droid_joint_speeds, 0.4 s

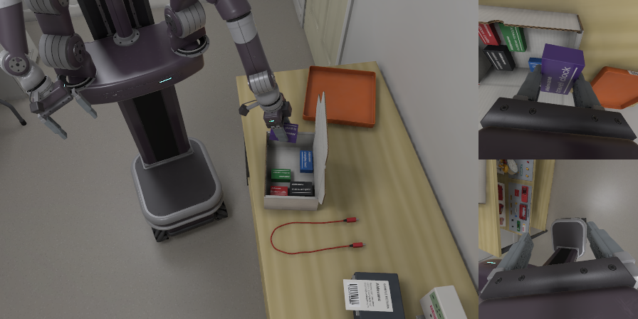R joints 32 -16 16 145 42 38 110, 271 -210 257, 28 32 -91, 12 -95 -29, 94. L joints 19 16 42 93 -41 20 78, 431 365 122, 14 28 -95, -86 52 3, 53. Torso joints 727. Base. Camera 1128 -5 1115, -54 17 -83, 36 93 -5

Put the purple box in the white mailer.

[0.00, 0.00, 0.00, 0.00, 0.00, 0.00, 0.00, 0.00, -0.16, 0.11, 0.08, -0.32, -0.07, 0.17, 0.44, 0.49, 0.000, 0.000, 0.000, 0.000]
